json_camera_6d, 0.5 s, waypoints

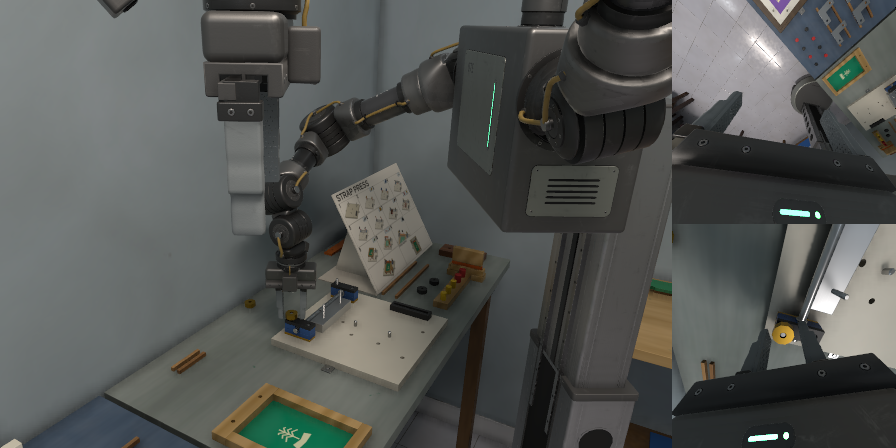R -102 205 1231, -2 93 36, 100 2 -1, 39. L -57 -27 394, -2 93 36, -2 -36 93, 110. Base. Camera 703, 2 -93 -36
{"right": {"position": [-0.102, 0.205, 1.231], "rotation": [0.020, -0.357, 0.934, 1.000, 0.024, -0.013], "gripper": 0.039}, "left": {"position": [-0.057, -0.027, 0.394], "rotation": [-1.000, -0.008, -0.026, -0.021, -0.357, 0.934], "gripper": 0.110}, "base": [0.000, 0.000, 0.000]}

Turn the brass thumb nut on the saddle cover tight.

{"right": {"position": [-0.102, 0.204, 1.231], "rotation": [-0.871, -0.189, 0.453, 0.490, -0.302, 0.818], "gripper": 0.039}, "left": {"position": [-0.057, -0.027, 0.394], "rotation": [-1.000, -0.008, -0.026, -0.021, -0.357, 0.934], "gripper": 0.110}, "base": [0.000, 0.000, 0.000]}
